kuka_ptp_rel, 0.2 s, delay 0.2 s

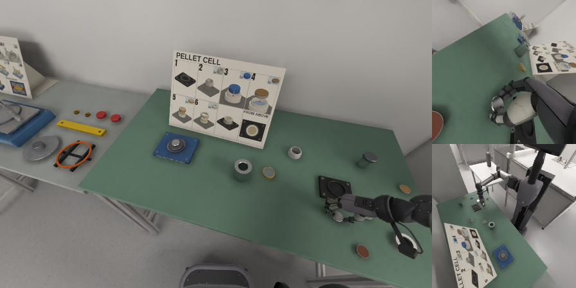R joints 111 118 59 113 -69 -66 -69, 302 -369 16, 0 0 -100, 54 84 0, 34, tips 13 16 104, 20 63 105, 5 63 105, -9 34 55. Torso joints 778. Base. Camera 125 -1 584, 62 2 -79, 2 -100 0

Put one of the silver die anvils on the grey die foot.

GRIP(26.4)
SET_thumb({thumb_x -0.1, thumb_y 5.4, thumb_z -0.1})
SET_index({index_x 0.0, index_y -3.4, index_z -1.3})
SET_middle({middle_x 0.0, middle_y -4.5, middle_z -0.3})
